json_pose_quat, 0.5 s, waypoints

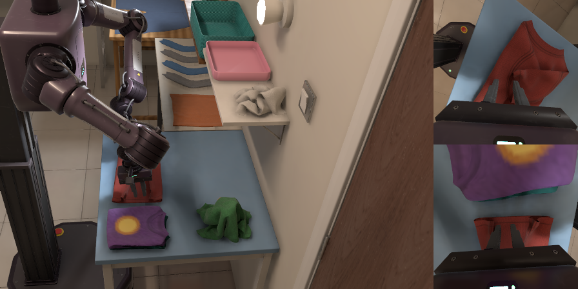R 298 -97 31, 15 0 -99, -99 2 -15, 20. L 256 140 33, 9 4 -99, 91 40 10, 31. Base. Camera 301 -1248 1203, 17 76 -63, 99 -14 9
{"right": {"position": [0.298, -0.097, 0.031], "rotation": [0.053, -0.697, 0.713, -0.054], "gripper": 0.020}, "left": {"position": [0.256, 0.140, 0.033], "rotation": [0.027, 0.545, 0.837, 0.042], "gripper": 0.031}, "base": [0.000, 0.000, 0.000]}

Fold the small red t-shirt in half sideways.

{"right": {"position": [0.290, -0.130, 0.092], "rotation": [0.000, -0.572, 0.820, -0.002], "gripper": 0.029}, "left": {"position": [0.261, 0.180, 0.081], "rotation": [0.003, 0.504, 0.864, 0.002], "gripper": 0.029}}
